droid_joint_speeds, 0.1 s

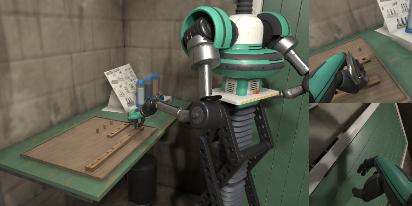R joints -54 10 -15 126 -109 -102 107, 133 -377 219, 18 -92 -36, 7 -35 93, 39, tips 15 20 124, 24 73 125, 6 74 125, -10 40 66, -21 39 59. L joints -30 13 3 117 -2 -37 48, 377 270 55, 33 -24 -91, -84 -52 -17, 12, tips 15 -33 124, 24 -58 125, 6 -61 125, -10 -41 57, -22 -41 51. Torso joints 433. Base. Camera -631 873 542, 78 -55 -30, -57 -82 1

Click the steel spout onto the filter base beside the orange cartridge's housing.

[0.00, 0.00, 0.00, 0.00, 0.00, 0.00, 0.00, 0.60, 0.000, 0.000, 0.000, 0.000, 0.000, 0.000, 0.000, 0.000, 0.000, 0.000, 0.000, 0.000, 0.000, 0.000, 0.000, 0.00, 0.00, 0.00, 0.00, 0.00, 0.00, 0.00, 1.00, 0.000, -0.020, 0.000, 0.000, 0.000, 0.000, 0.000, 0.010, 0.000, 0.000, 0.000, 0.000, 0.000, 0.000, 0.000, 0.000, 0.000, 0.000, 0.00]
